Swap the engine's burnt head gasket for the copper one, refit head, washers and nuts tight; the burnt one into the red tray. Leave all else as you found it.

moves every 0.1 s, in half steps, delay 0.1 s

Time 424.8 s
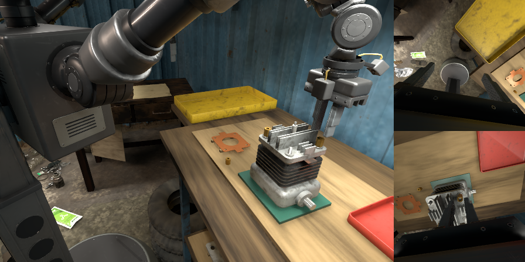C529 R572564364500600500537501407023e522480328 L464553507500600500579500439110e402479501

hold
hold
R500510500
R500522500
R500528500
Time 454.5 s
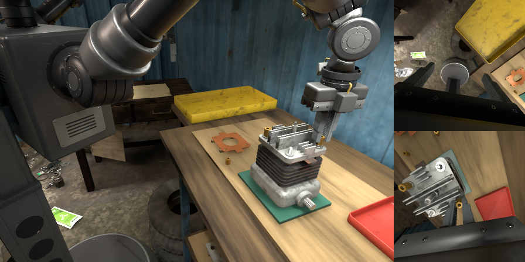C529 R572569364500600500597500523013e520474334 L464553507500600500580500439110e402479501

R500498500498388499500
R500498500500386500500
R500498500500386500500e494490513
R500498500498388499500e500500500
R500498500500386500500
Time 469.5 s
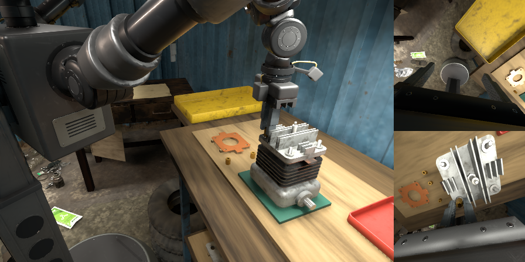C529 R545570376500600500524500403017e521483322 L464553507500600500580500439110e402479501

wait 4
R502502501
hold
hold
hold
R502502501500454500500
R502502501500410500500
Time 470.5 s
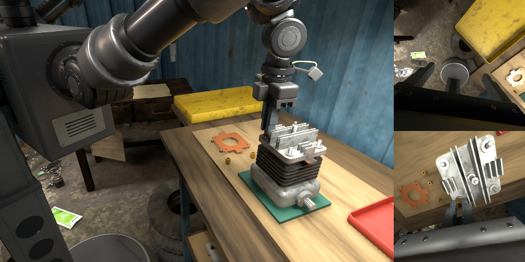C529 R545570376500600500524500403013e521483322 L464553507500600500579500439110e402479501

R502502501500390500500e492488505
R502502501500388500500
R502502501500386500500
R502502501500386500500
R502502501500386500500
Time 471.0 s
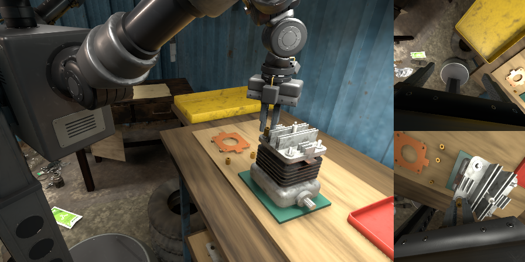C529 R545570376500600500591500458013e520481323 L464553507500600500580500439110e402479500

R502502501500384500500
R502502501500386500500
R502502501500384500500
R502502501500386500500
R502502501500386500500
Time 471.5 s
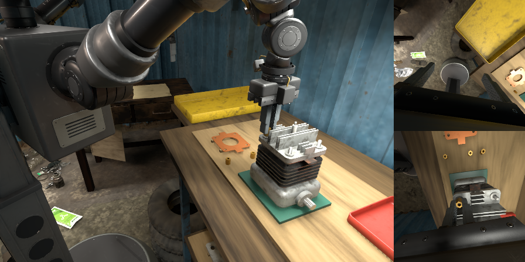C529 R545570376500600500584500555013e519479324 L464553507500600500580500439110e402479500

R502502501500386500500
R500502500500386500500
R500502500500386500500
R500502500500386500500
R500502500500386500500e495486508
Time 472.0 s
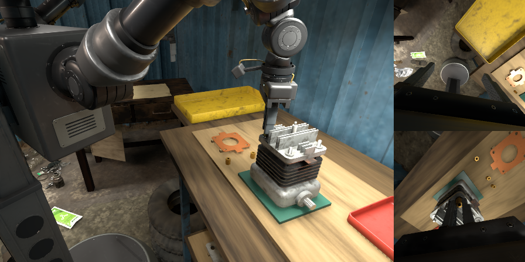C529 R545570376500600500499500600013e518477325 L464553507500600500580500439110e402479500

R500502500500386500500
R500502500500386500500
R500502500500386500500
R500502500500386500500
R500502500500388500500
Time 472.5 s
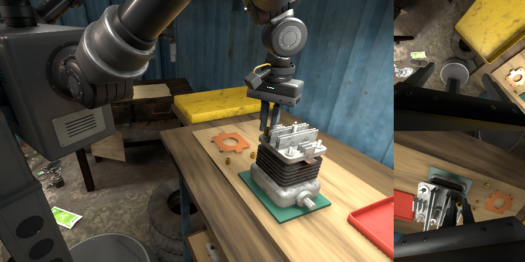C529 R545570376500600500414500552013e516474326 L464553507500600500580500439110e402479501

R500502500500388500500
R500502500500386500500
R500502500500386500500
R502502501500394500510
R502502501500430500506
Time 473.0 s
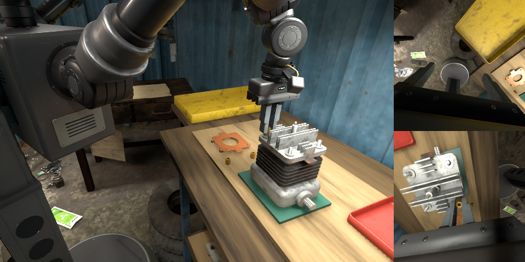C529 R545570376500600500410500456013e515472327 L464553507500600500580500439110e402479501

hold
hold
R498496499
R498480499
R498466499500508500500
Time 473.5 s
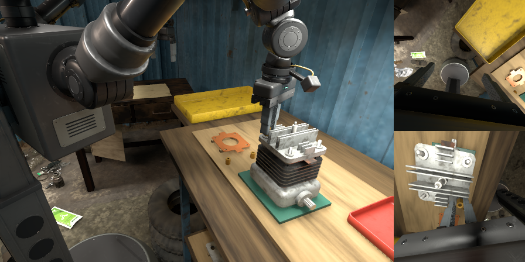C529 R545570376500600500428500431019e515472328 L464553507500600500580500439110e402479501

R500472500500544500500
R500488500500586500500
R500500500500608500500
R500502500500612500500
R500500500500612500500
